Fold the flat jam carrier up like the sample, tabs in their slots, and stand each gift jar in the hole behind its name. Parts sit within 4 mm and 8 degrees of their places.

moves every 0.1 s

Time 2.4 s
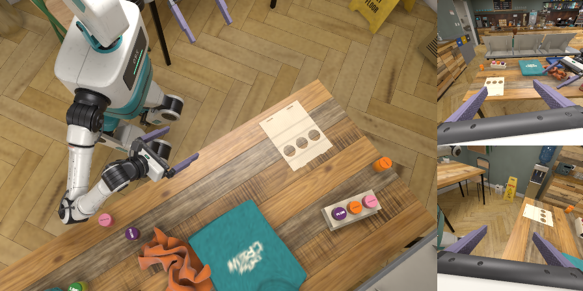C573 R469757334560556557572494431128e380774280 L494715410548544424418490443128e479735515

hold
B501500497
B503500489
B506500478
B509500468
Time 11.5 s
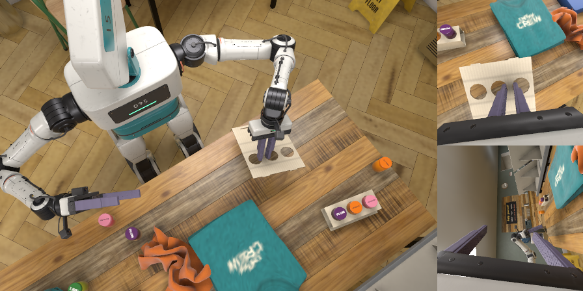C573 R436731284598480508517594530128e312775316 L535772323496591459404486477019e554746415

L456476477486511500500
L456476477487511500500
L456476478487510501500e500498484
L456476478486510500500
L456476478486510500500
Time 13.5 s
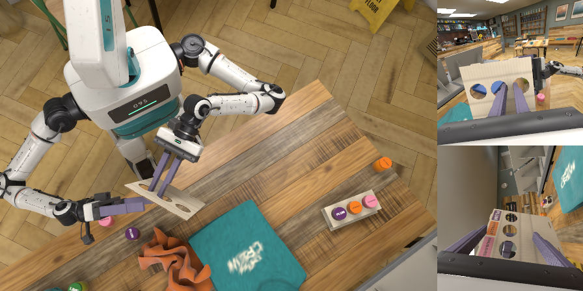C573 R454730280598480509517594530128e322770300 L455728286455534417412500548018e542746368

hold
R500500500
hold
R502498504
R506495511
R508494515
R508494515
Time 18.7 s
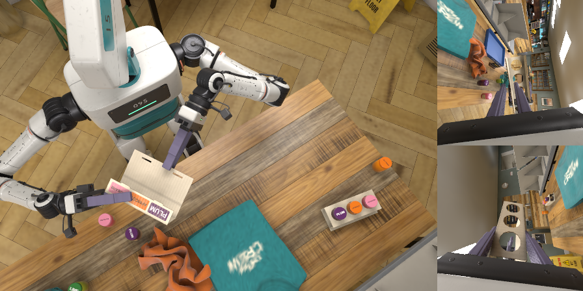C573 R444721285598481508516594530072e314763305 L464721302455534417484406470023e546749376

R500500501
L500500501500501500478
R500500500
L501500500
hold
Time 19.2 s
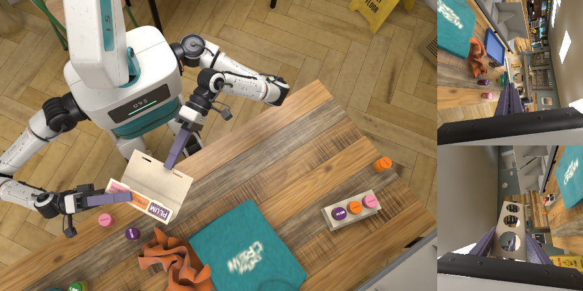C573 R444721285598481508516594530072e314763305 L464721302455534418484406470002e546749376

hold
hold
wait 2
R502497503493500504500
R503494506486500507500
R504493508484500509500
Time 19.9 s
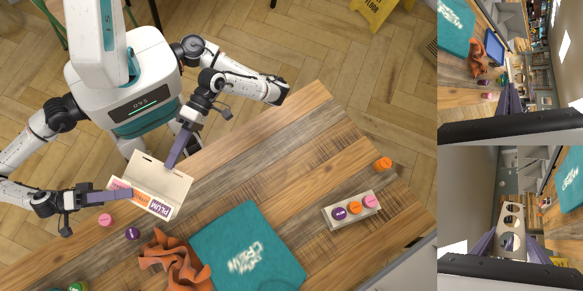C573 R445719286599489510509598517072e314758303 L464721303454534418484406470002e546750377

R504495509484500509500 L499501499
R505496509484500509500
R505496510485499508500
R505496510485499508500
R506497511485499509500
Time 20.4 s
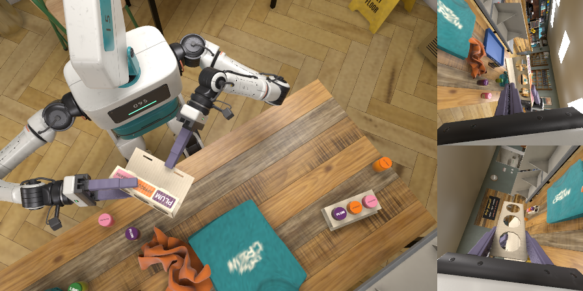C573 R446717289599510509491599485072e316749299 L465720303454533417484406471002e547750377

R506498511484498509500
R506498511485497508500
R507499511485497508500
R507500512485497508500
R507500512485497508500
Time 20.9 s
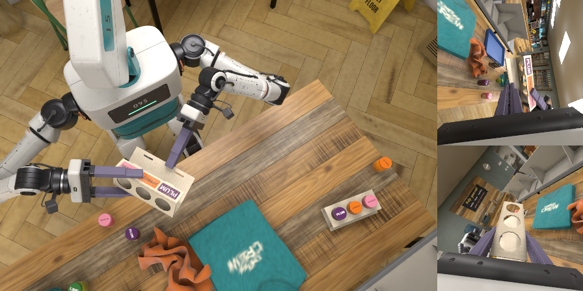C573 R448717291596529502475586456072e324745291 L465720303455534417484406470003e547750377

R507501512485497508506 L496502497500500499500
R507502512485497509500
R506502510485497509500
R506502509485498509500
R505503509484498509500
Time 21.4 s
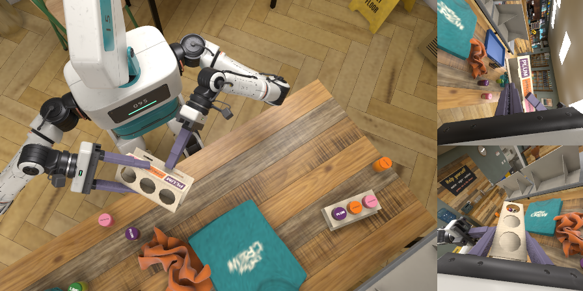C573 R450717295589544491462563433072e335738283 L464721303455534417484406470002e546749377

R505504508484498509500
R505504508485498508500
R505504507487498507500
R504503506490498506500
R504504506493498505500
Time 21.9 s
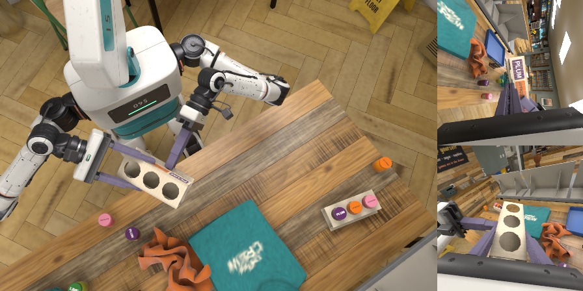C573 R451719297582553479455538419072e344729280 L464721303455534417484406470002e546749377

R504506505495498503500
R504508505498498502500
R503508505500498501500
R503509505
R504510506500498501505
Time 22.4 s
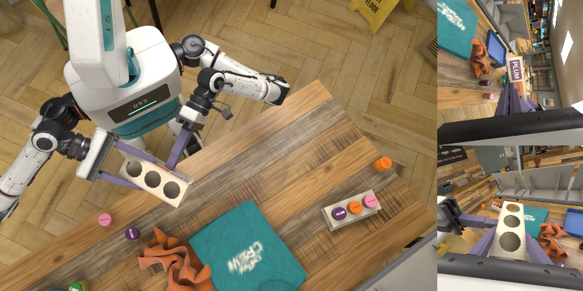C573 R451721298582553476454534418072e345729280 L465722303456536418483407469002e546749377

hold
R503506504501498502490
R501501501
R500496498
R499494497500498501500
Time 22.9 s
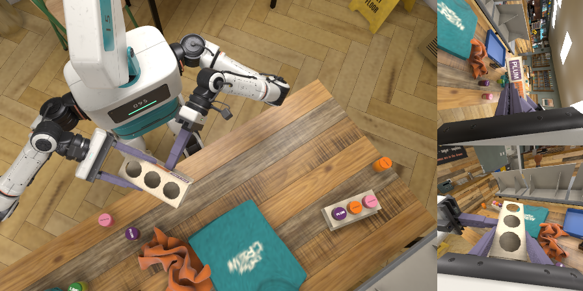C573 R451721297581554478454534418072e345728280 L464721302456534417484406470002e546749376

R499494497
hold
R500497499
hold
hold
L499502501501502499516
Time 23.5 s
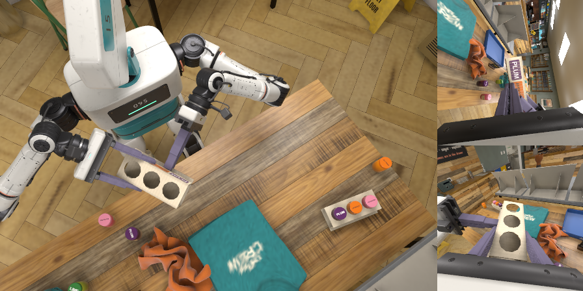C573 R451720297581555478455534417072e345728280 L464720302456533417485406470002e546749376

hold
hold
hold
hold
L500501501500501500500
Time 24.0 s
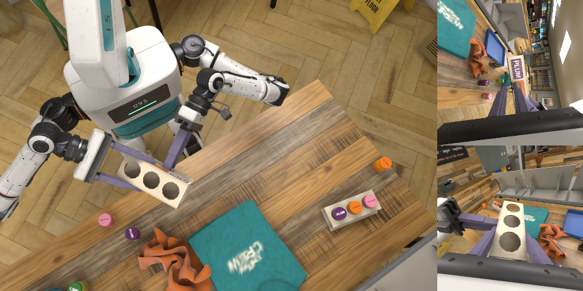C573 R451719297581554478455534417072e345728280 L464721302455534417484406470018e546749376

L503499503
R499502497 L514495517500500499500
R499505495499499500500 L527492531501499497504
R508516500497493500500 L540502525503497494500
R518527506495488501500 L550514512504496491503
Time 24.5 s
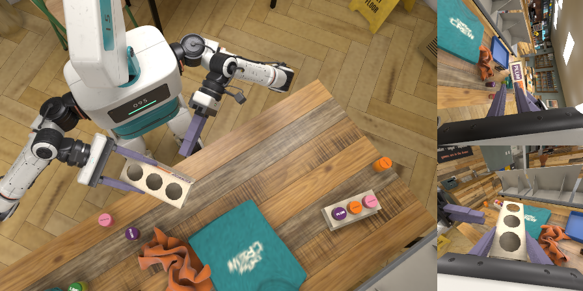C573 R453724296583553482461531413072e344732280 L478721312460539417478408467025e551748388

R523533508493485501500 L554520504505495489500
R523533510493484500500 L554521504506495488504
R522533510493485500500 L554521504506495488500
R523533509493485501500 L555521504505495488503
R523533509493484501500 L555520504505494489500
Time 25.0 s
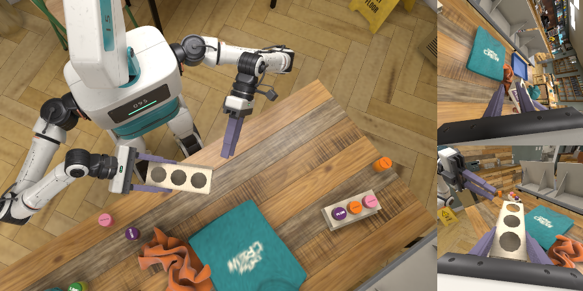C573 R466743302584554500489518402072e348744277 L508732314478554419463418456032e554751408

R522532509493484500500 L554520504505494489504
R521533509493485500500 L554520504505494488500
R521534509493485501500 L554520504505494488503
R521536509493485501500e515516499 L554520504505495488500
R520539508494486500500 L555519504505495488504
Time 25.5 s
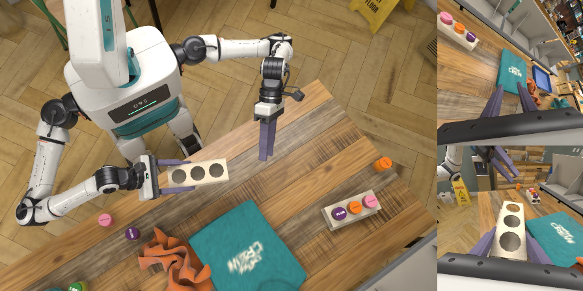C573 R478762307581556518519505402072e357755277 L538743316499564423451433445043e553751421

R517543507495488500500 L555519505505494488500
R512547505496491500500 L554519505505494489503
R507548503497495500500 L553519505504494489500
R503547501 L554519505504494488503
R500542500 L554518505505495488500
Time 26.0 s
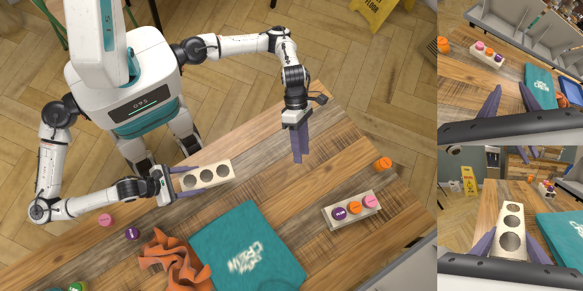C573 R483788309578557525530500405072e359768280 L569754319521568430444450434049e552751428

R499536499500500501500 L554518505505495488504
R500527500 L554518504505494488500
R500518500 L554518505505494488503
R500509499 L554517504504495488500
L554517505504494488504
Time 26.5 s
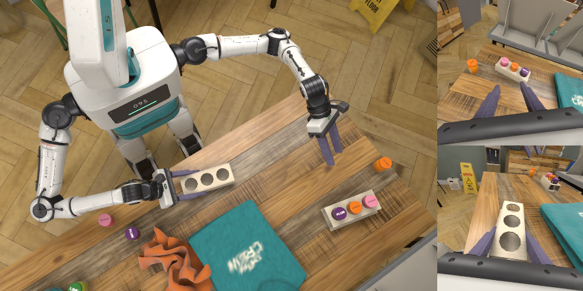C573 R483799309578557525530500405072e357774283 L599764322543567440442469425060e552752427

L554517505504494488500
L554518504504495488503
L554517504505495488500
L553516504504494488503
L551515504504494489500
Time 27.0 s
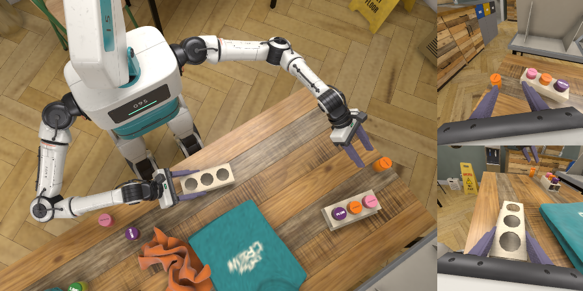C573 R483799309578557525530500405072e357774283 L629774325562561451445489417066e552757421

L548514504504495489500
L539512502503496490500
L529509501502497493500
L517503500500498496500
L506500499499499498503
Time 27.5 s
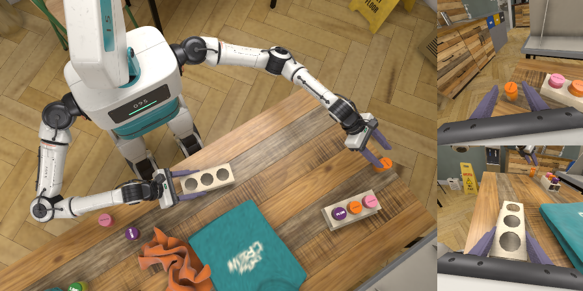C573 R483799309578557525530500405072e357774283 L646779326572555457449500414066e552759413

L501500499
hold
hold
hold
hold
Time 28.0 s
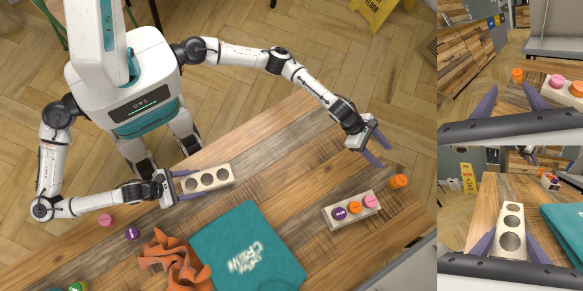C573 R483799309578557525530500405072e357774283 L646779326572554457449500414069e552760413

hold
hold
R499501501
R499501503 B502500500
R498501505 B505500499
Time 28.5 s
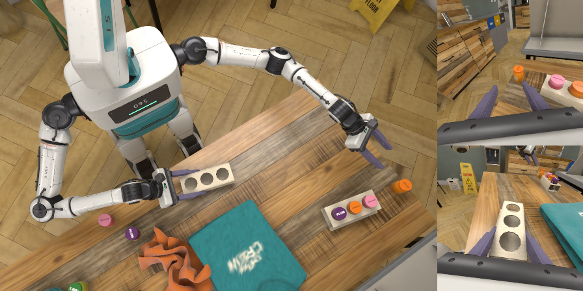C573 R483799309578557525530500405072e357774283 L646779325572554457449500414069e553760412

R497500507 L500500498 B508500498
R495500508 L500500497 B510500498
R495501510 B511500498
R495501512500499501500 L500500499 B513500497
R494501514500499501500 B514500497
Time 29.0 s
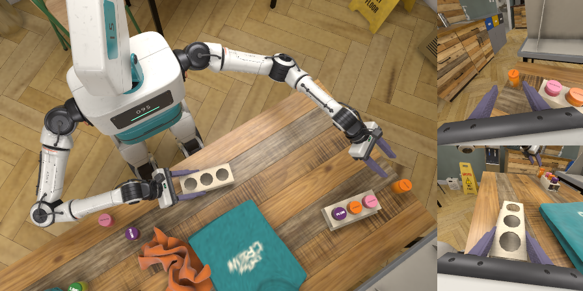C573 R483799309578557524530500404072e357775279 L649779317572554456448499414069e555760405

R494501514 L500501499 B515500497
R494501514 B515500497
R494501513500499501500e498499500 L500500499 B514500497
R495501512e498499500 B513500497
R495500512500499501500e499500500 B512500497
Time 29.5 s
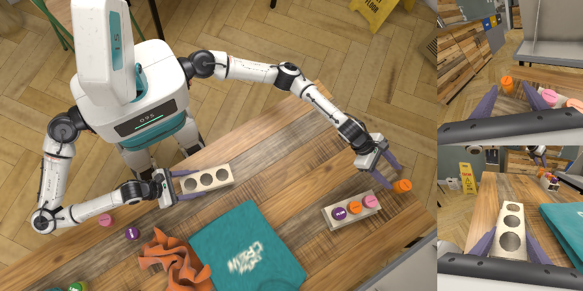C573 R483799308578557524529500404072e358775274 L651779307571554455447500415069e560760396

R496500511 L500500501 B511500498
R497501509 L500500502 B509500498
R498501507 B507500499
R499501504500499501500 L500500501 B504500499
R500501502 L501500502
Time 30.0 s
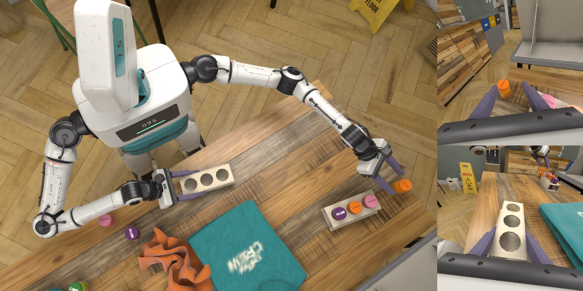C573 R483799308578557524530500405072e359776271 L653779303571554455447500415069e562760392

R501501502 L501500503
hold
hold
hold
R500500500500500500524 L516503505498496496497
L531507508496493492493
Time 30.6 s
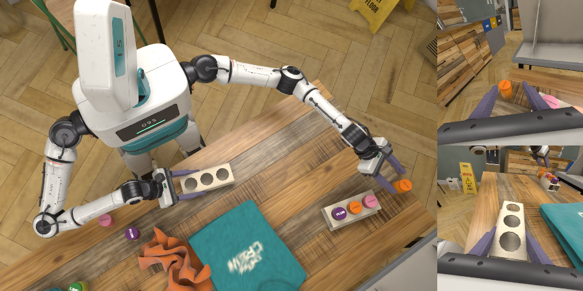C573 R483799309579557524530500404072e360777271 L656779305573552456449500414069e562760392

L529516502
L522521494499499498492
L516520492
L511516494
L506508498
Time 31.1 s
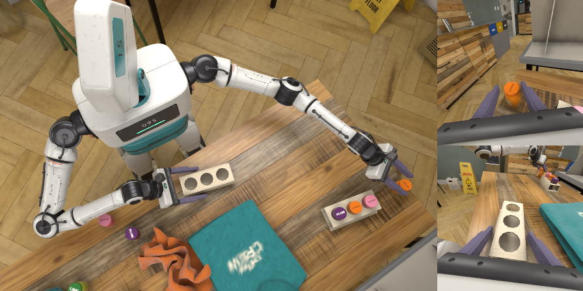C573 R483799309578557524530500405096e360776271 L667789303577547458452500412060e560762382

hold
hold
L500500500500499500473
hold
L500500499
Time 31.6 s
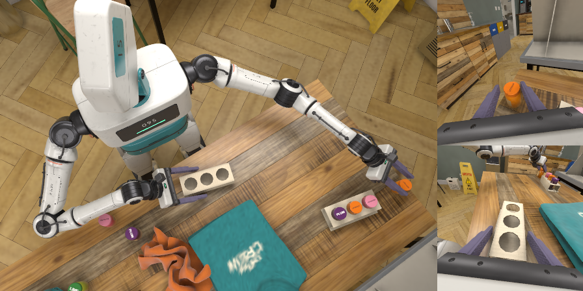C573 R483799309578557524530500405096e360776271 L668789303578547458453500412048e560762381

hold
hold
hold
R497482499 L500485500
R494464498 L500469500
R492458498 L498456500499501500500
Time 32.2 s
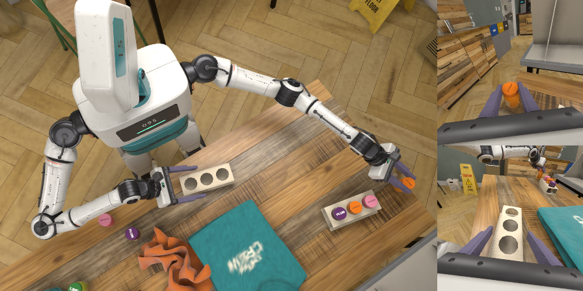C573 R482791308578557524530500404096e360773269 L668783303578548459453500412043e561760381

R493459497500500500485 L493452498500502499500
R493463496500501501500 L480458496500505499500
R493467496500502501472 L465468492500508500500
R494473495500503501500 L456483491500510500500
R495480495500503501500 L450494489500512500500
